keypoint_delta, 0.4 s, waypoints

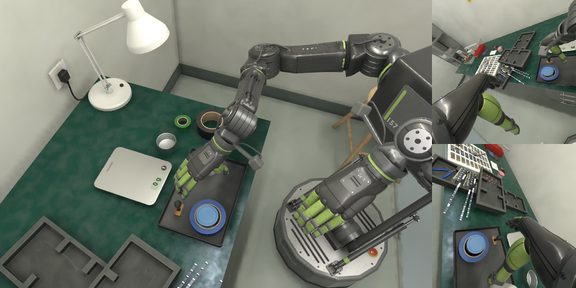R -11 775 393, 0 100 1, -86 0 -50, 96, tips 15 -20 118, 21 114 120, 4 115 121, -13 115 117, -29 112 97. L 234 595 253, 0 100 0, 90 0 44, 96, tips 15 12 123, 21 -106 124, 4 -106 125, -13 -107 122, -28 -104 102. Camera 955, 2 83 56, 100 -3 0

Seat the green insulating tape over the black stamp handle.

R459473659495500505502499493t500500500i500500500r500500500l500500500 L500500501499500500499500500
